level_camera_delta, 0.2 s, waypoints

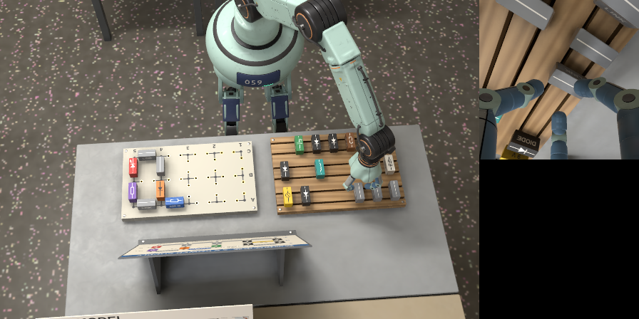R 341 1610 769, -1 100 1, 7 1 -100, 38, tips 0 -27 146, 23 13 146, -23 14 146. Base. Camera 2478, -1 89 46, 100 1 0

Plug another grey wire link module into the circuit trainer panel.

R507511501500500499501t500500499i500500500m500500500 B500500500
